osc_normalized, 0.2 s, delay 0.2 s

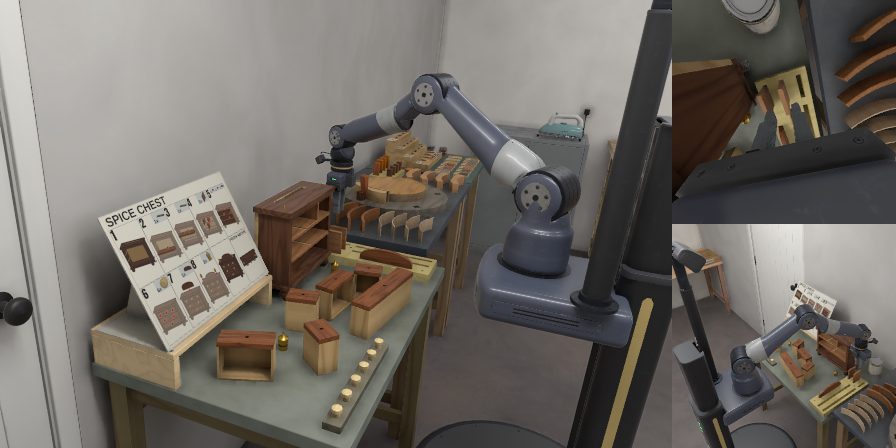R 636 -239 158, 2 0 -100, -3 -100 0, 24. Base. Camera 105 1233 685, 32 -88 -35, -93 -36 5

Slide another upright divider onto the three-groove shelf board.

[-0.003, -0.003, -0.021, 0.000, 0.000, 0.000, 0.57, 0.000, 0.000, 0.000]
